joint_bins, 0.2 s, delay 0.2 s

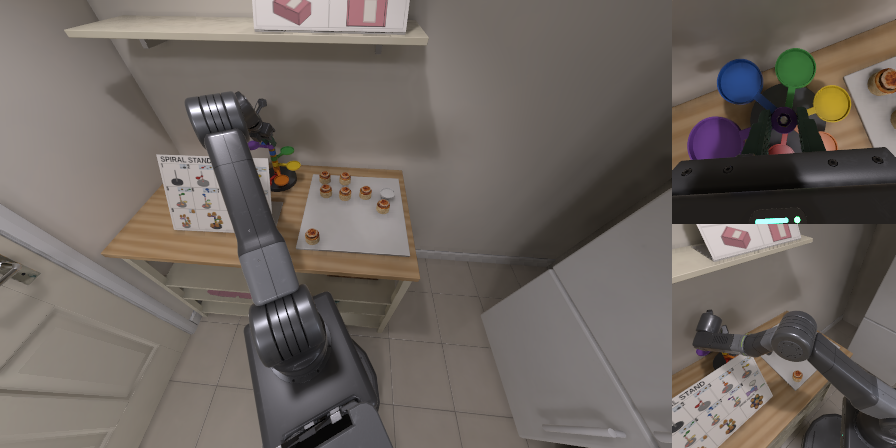R joints 0 64 41 -25 56 -124, 848 -137 1051, 35 -35 -87, -71 -70 0, 28. Torso joints 541. Base. Head -24 50. Camera -96 -31 1578, 58 -26 -77, -41 -91 0

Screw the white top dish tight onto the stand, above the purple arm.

127 125 133 127 127 131 100 128 128 128 128 128 128
